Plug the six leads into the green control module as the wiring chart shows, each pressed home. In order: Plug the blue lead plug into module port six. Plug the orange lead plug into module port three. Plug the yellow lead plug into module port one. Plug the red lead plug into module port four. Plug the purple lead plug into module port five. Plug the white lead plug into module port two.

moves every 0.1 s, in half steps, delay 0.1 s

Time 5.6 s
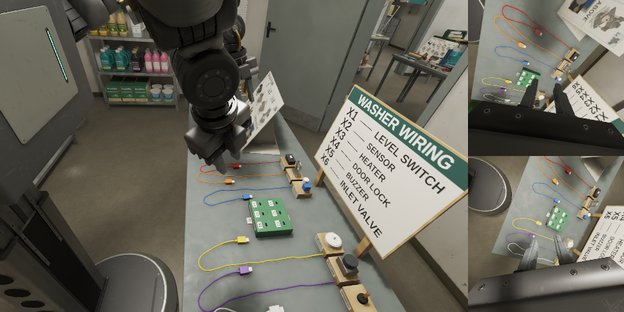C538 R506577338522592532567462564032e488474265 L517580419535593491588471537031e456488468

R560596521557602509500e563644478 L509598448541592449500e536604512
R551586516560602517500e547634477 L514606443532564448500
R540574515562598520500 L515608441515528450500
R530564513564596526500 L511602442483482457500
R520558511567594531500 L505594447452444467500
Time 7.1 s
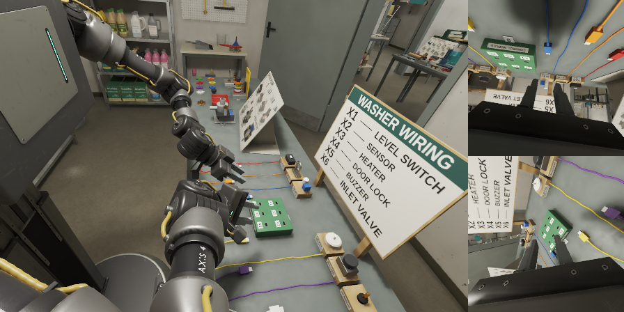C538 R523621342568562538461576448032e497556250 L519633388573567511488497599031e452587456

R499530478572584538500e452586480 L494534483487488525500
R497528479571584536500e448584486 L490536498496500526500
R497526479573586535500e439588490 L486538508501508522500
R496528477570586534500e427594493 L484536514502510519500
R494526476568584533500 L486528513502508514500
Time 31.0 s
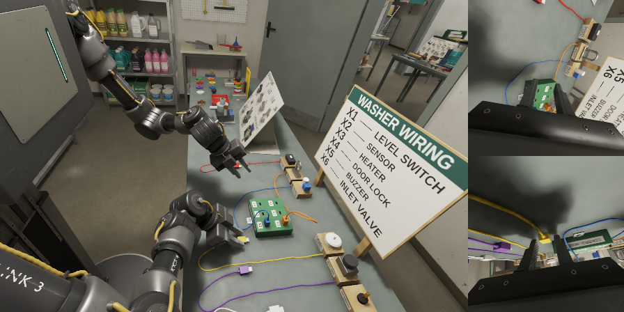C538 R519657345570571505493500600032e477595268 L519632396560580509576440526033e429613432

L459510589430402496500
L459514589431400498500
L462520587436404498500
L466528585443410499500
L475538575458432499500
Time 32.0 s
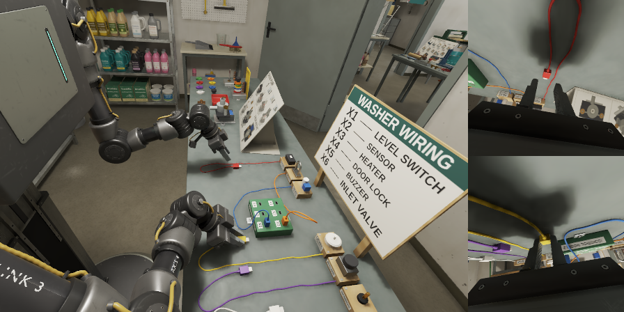C538 R520657345570571505493500600019e477595268 L506644430552585507486500599033e406622408

hold
hold
R500490500
R500474500498498501500
R503450503488488499500
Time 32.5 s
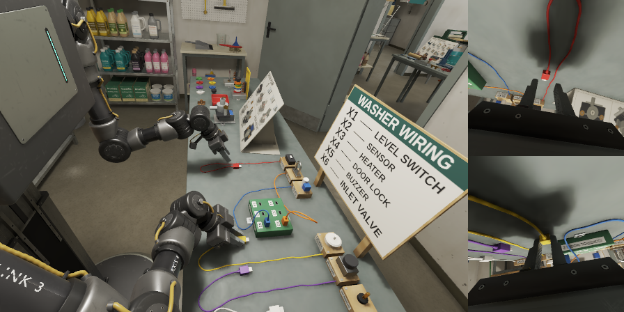C538 R519657345570571505493500600019e477595268 L506645431552585508485500599033e406622409

R504432505475474498500
R508426507454452496500
R509432511436432494500
R514438516424422492500
R518444520424422492500
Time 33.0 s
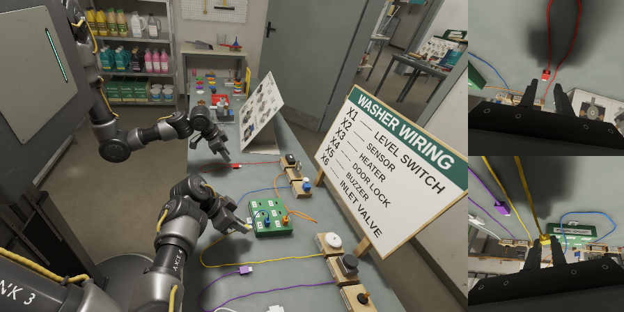C538 R521641346570571506463529588019e478594266 L506645430552585508485500599033e406622409

R525450526424422492500
R529454531424422492500
R534462537423420491500
R537474543423420491500
R541482547423420491500
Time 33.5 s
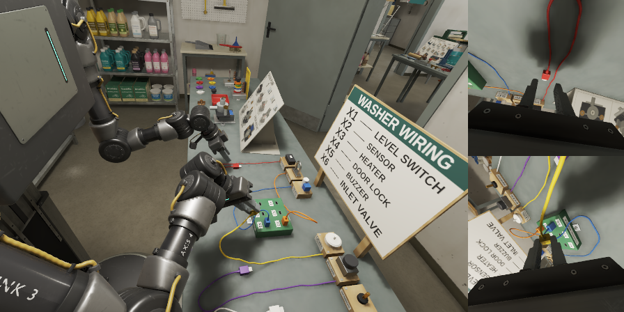C538 R527629353570571508429569511019e476597274 L506645430552585508485500599033e406622409

R541488547423420491500
R539496548423420491500
R541500547423420491500
R541504547425422490500
R541508547425422490500
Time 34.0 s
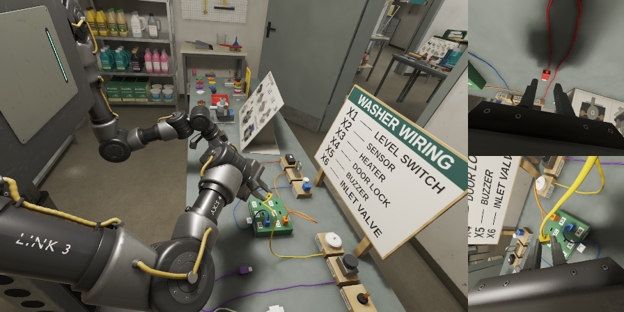C538 R538626365571570509460550423019e486585289 L506645430552585508485500599033e406622409

R542518549431426492500
R541526547442438493500
R534536537463460495500
R522546525
R508542512497496499500
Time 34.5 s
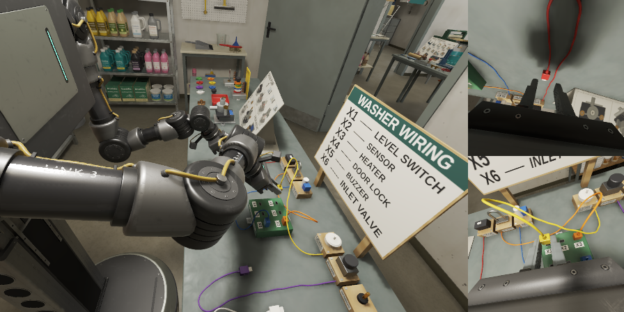C538 R548632377570570510514500401019e495565305 L506645431552585508485500599033e406622409

R500530504
R497520499
R498514501
R498510501
R498506501
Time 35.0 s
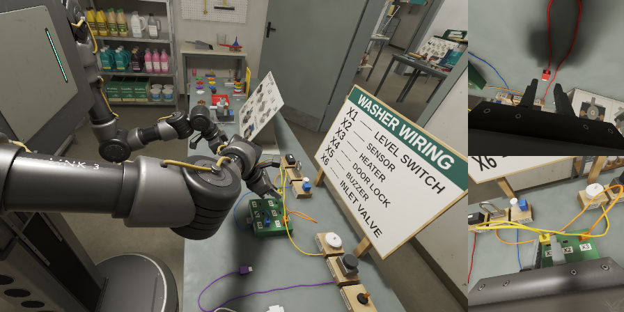C538 R550639378570570510516499401019e493567309 L506645430552585508485500599033e406622409

hold
hold
R500500500
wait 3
R501506497
R501514497501500502500
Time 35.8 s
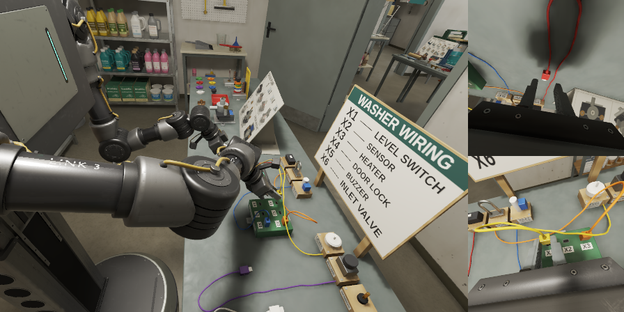C538 R550640378570570510516499401019e493567309 L506645430552585508485500599033e406622409

R501518497
R500518500
R500514500
R498512501
R500510500
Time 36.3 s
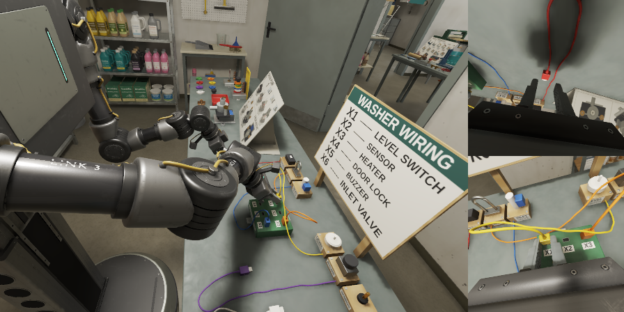C538 R550644378570571511516499401019e492568310 L506645430552585508485500599033e406622409

R500512500 L500500500
R500516500 L504506500500500496500
R500522500 L512516503501500488500
R502528499 L526532504505500476500
R502532499 L536542506504500465500e459504512
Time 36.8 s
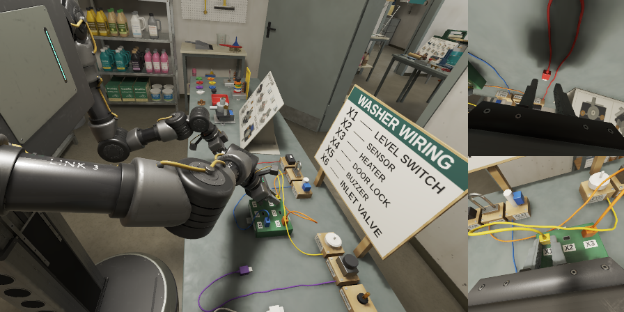C538 R550646378571570511516499401019e491570311 L507646431555583508485500599033e404622410

R502528499 L535544509504500470500
R500522500 L528542505503500483500
R502512499 L524532505
R502500499 L519522503499500498467
R500498500
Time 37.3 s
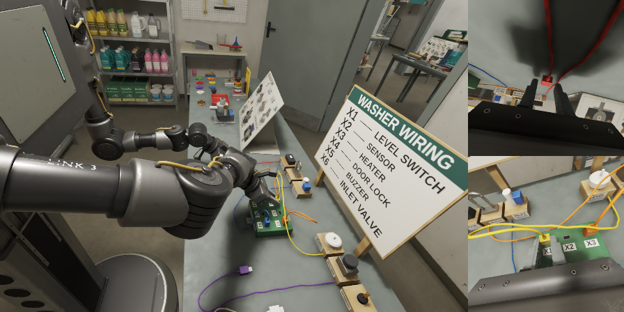C538 R550647378571569511515500401018e491570311 L514656432570571511485499599033e400622412

L502502499
R500498500
hold
L500500500
hold
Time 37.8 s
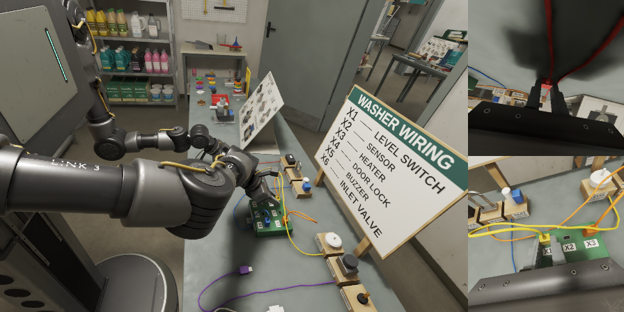C538 R550647378570571511516499401018e491570311 L515657432570571510485500599019e400622412

hold
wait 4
R500498500500500500511 L497488499
R500500500 L497474499502502499500
L495448494512512501500
R497500499 L494432487526526504500
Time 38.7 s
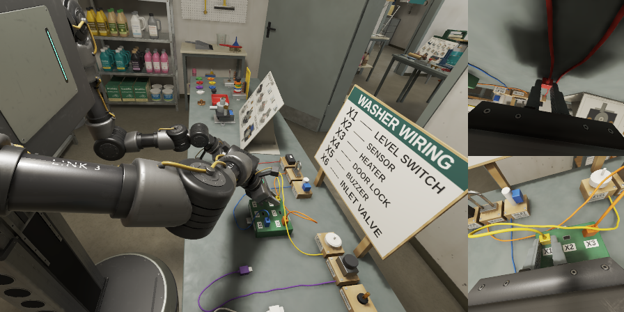C538 R550647378570571511516500401027e491570311 L515655432570571510486500599019e400622412

R490492498 L497428473547548507500
R480480496 L502438460566566510500
R466460493 L503452448575576510500
R450446487504504500500 L503466439577578511500
R437442467524522505500 L505478432577580511500
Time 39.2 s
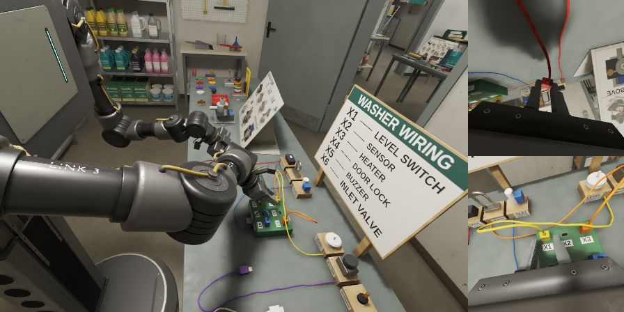C538 R546643377570571511516499401029e493569307 L514639424570570511529458586019e402619432

R432450445546544510503 L506486430578580513500
R444466435566562514500 L507492427578580513500
R458480436577574516500 L507498427577578511500
R463490438581580519500 L507502429577578511500
R462494436582582520500 L509504428578580513500
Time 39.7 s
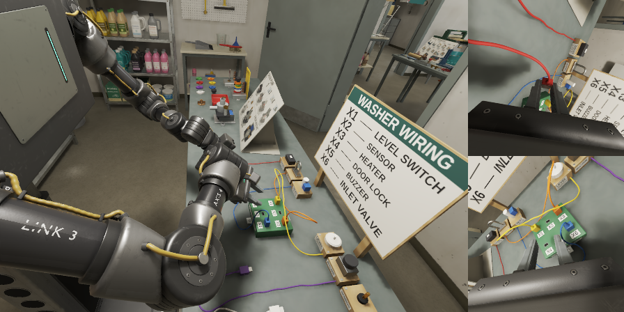C538 R532632365568572514477540411032e487584286 L516636407570570511570429506019e425603458

R464496435581582523500 L511506427578580513500
R466498434579584524500 L513506426578578513500
R465502432577586525500 L518504428578580513500
R467504432573588526500 L523506430576578512500
R467506432570590528500 L534508430566568510500
